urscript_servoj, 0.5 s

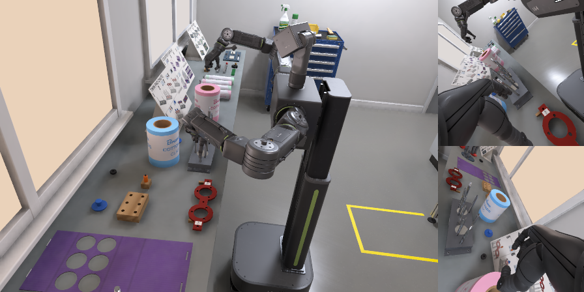R joints 2 101 11 96 125 -72 -38, 443 -418 1137, 0 -1 -100, 70 71 0, 20, tips 14 16 91, 14 61 91, 5 36 62, -9 33 56, -18 33 50. L joints 118 71 -114 120 127 -62 -51, 394 205 1046, 0 0 -100, 0 100 0, 81, tips 13 8 104, 20 -87 105, 6 -87 106, -8 -34 55, -18 -33 50. Torso joints 722. Base. Camera 244 1231 1735, 7 -84 -55, -99 -12 5
servoj([0.0354, 1.7706, 0.1911, 1.6801, 2.1848, -1.2482, -0.6707]) # right
rq_move(192) # right
set_thumb([0.014, 0.016, 0.091]) # right
set_index([0.014, 0.061, 0.091]) # right
set_middle([0.005, 0.036, 0.062]) # right
set_ring([-0.009, 0.033, 0.056]) # right
set_little([-0.018, 0.033, 0.050]) # right
servoj([2.0634, 1.2452, -1.9947, 2.0958, 2.2090, -1.0849, -0.8848]) # left
rq_move(0) # left
set_thumb([0.013, 0.008, 0.104]) # left
set_index([0.020, -0.087, 0.105]) # left
set_middle([0.006, -0.087, 0.106]) # left
set_ring([-0.008, -0.034, 0.055]) # left
set_little([-0.018, -0.033, 0.050]) # left
set_torso([0.722])
set_base([0.000, 0.000, 0.0000])

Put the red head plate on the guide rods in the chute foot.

servoj([0.0205, 1.7716, 0.1946, 1.6647, 2.1918, -1.2471, -0.6863]) # right
rq_move(190) # right
set_thumb([0.013, 0.016, 0.090]) # right
set_index([0.013, 0.061, 0.091]) # right
set_ring([-0.009, 0.034, 0.055]) # right
servoj([2.0617, 1.2309, -1.9945, 2.0924, 2.2083, -1.0787, -0.8764]) # left
set_thumb([0.013, 0.008, 0.105]) # left
set_middle([0.006, -0.088, 0.106]) # left
set_base([-0.023, 0.066, 0.0014])
